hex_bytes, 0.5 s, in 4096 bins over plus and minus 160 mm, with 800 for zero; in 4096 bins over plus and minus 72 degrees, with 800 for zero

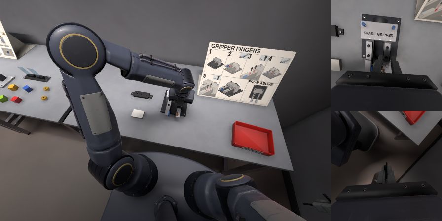R 441 446 -42, 1 100 0, 89 0 45, 4. L 75 549 384, 5 97 24, 98 0 -20, 23. Base. Head 13 58. Camera 644, 0 85 52, 100 0 0

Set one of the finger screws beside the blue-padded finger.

800800800800800800FFF7CB7F98AF7FD7FF80ED52800800800800800
